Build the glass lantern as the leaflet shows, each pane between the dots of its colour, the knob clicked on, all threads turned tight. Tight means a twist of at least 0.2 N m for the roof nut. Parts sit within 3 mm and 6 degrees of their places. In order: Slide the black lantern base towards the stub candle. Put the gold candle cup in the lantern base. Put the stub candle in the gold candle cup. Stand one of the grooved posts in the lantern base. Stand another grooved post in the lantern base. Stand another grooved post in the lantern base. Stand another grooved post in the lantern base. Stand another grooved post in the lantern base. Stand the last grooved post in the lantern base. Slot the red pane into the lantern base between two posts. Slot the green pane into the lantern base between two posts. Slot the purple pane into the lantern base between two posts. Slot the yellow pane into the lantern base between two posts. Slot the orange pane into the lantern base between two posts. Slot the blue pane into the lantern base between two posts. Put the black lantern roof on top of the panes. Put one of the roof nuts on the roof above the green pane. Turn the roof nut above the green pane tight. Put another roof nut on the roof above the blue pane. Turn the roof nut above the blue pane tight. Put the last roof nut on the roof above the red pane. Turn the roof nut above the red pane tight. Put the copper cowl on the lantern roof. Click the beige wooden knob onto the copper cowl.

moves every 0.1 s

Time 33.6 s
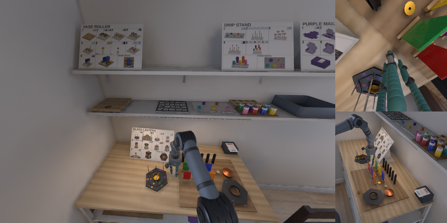C528 R515719397500600501599500490037e524600361

hold
hold
R499490497
R496479493
R489474481500499500500
R483474469499497500500
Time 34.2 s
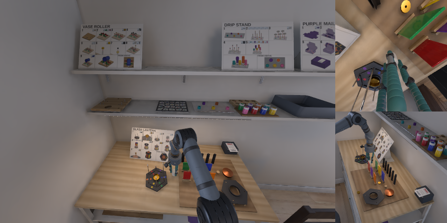C528 R512712393500600501600501491036e522592358

R480474463499497500500
R478474464499497500500
R472477478499496500500
R464482495499496500500
R457492509499497500500
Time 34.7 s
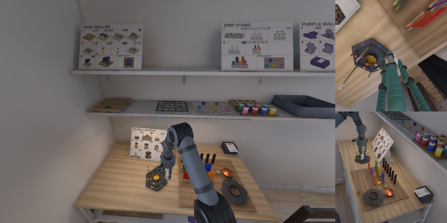C528 R498699380499600501600501497036e513579348

R455501517500497500500
R461509517501497500500
R469514514501497501500
R477516510
R485514507501499501500
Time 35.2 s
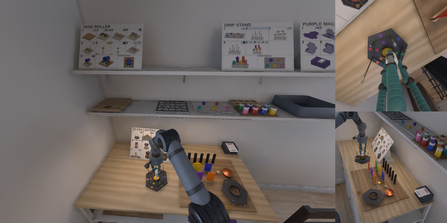C528 R479704387499600500600501502036e501591350

R493511504
R498508502
R500504501
hold
R500500500
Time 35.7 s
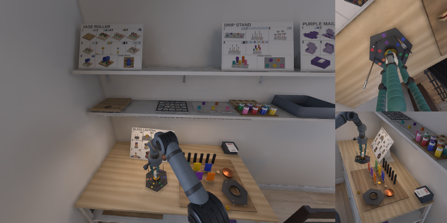C528 R477707388499600501600501503036e499594350

hold
hold
R500506500500500499500
R499511500501500499500
R499508500
hold
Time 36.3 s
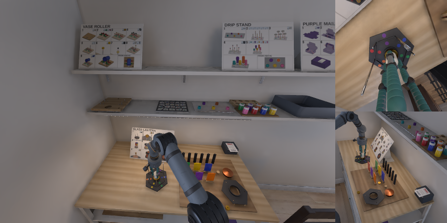C528 R477710388500600502600500503036e498596351

hold
hold
R500501500
R500503500
R500504500
